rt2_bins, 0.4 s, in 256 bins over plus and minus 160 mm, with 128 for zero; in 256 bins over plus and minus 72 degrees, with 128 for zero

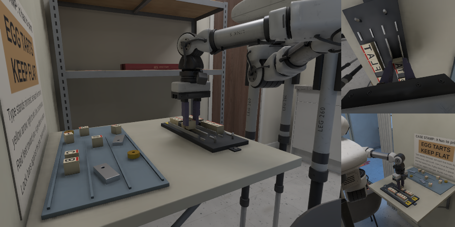R 577 5 47, 0 -1 -100, 100 -1 0, 25. Base. Camera 913 515 194, -45 -87 -20, -88 47 -2

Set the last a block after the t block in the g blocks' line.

0 128 127 122 128 128 128 216 128 128 128
